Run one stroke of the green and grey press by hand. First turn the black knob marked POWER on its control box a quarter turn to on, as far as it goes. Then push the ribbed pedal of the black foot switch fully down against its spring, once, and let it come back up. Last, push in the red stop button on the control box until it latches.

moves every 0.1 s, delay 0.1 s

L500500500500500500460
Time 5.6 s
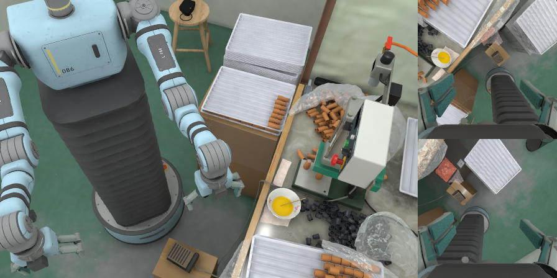C557 R405720303500600500408500461120e382681355 L502720345500600500408500460120e480681397

L505501498498499499460
L512503494495497498460
L520506492491494496460
L528507490488492495460
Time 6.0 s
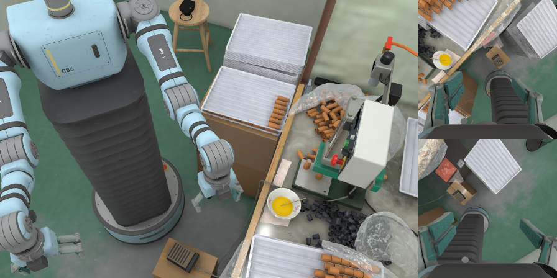C557 R405720303500600500408500461120e382681355 L506721343502600495409500458086e481681398

L535505491487490494460
L537501494486489493474
L537499498485489493500
L537496502485488493500
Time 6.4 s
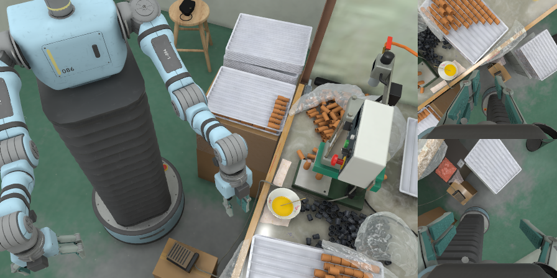C557 R405720303500600500408500461120e382681355 L520722340512597478416498445031e486686402

L536493506485488493500
L534491509485488493500
L533489512486488493500
L531488514486488493500
